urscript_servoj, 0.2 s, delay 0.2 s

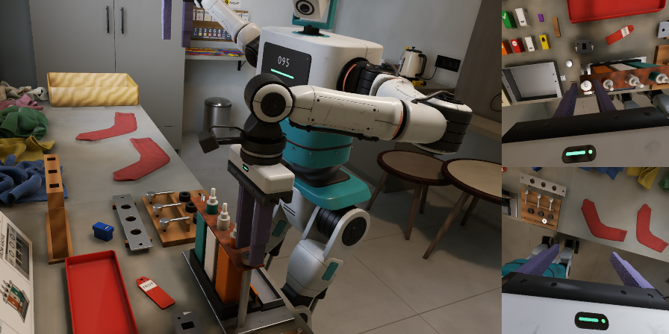R joints 147 57 -104 106 130 -113 53, 330 -283 1194, 0 0 -100, 0 -100 0, 128. L joints 94 63 -88 85 -88 96 -163, 493 412 957, 0 0 -100, -10 -99 0, 40. Torso joints 345. Base. Camera 845 885 1362, -53 -75 -40, -84 54 10
servoj([2.5599, 0.9927, -1.8222, 1.8451, 2.2632, -1.9790, 0.9313]) # right
rq_move(0) # right
servoj([1.6481, 1.0952, -1.5333, 1.4841, -1.5426, 1.6789, -2.8530]) # left
rq_move(175) # left
set_torso([0.345])
set_base([0.000, 0.000, 0.0000])

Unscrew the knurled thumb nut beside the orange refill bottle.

servoj([1.6220, 1.0961, -1.5411, 1.4962, -1.5580, 1.6469, -2.8513]) # left
set_base([0.000, 0.000, 0.0003])
